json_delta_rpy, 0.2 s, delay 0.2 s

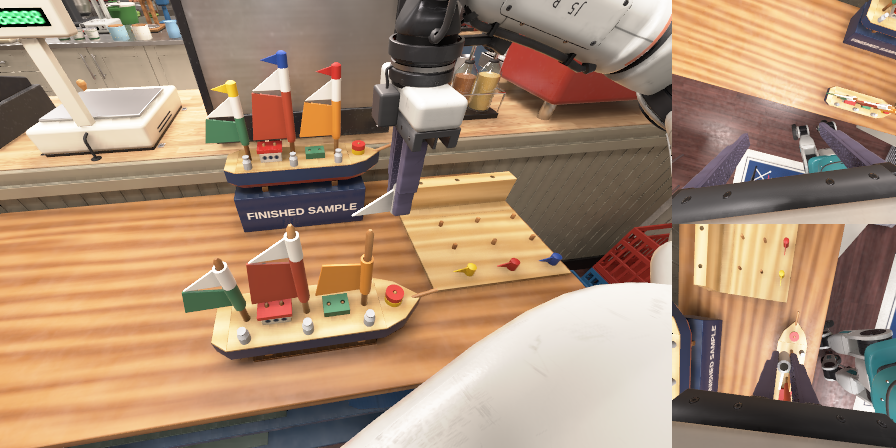R 357 -289 290, 0 -3 -100, -92 40 -1, 20. L 433 270 516, 0 0 -100, 0 -100 0, 128. Base. Head -32 44. Camera 139 -44 546, 61 -38 -69, -53 -85 0

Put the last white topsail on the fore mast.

{"right": {"position": {"x": -2.7, "y": 13.2, "z": -2.3}, "grip": 0.00}}
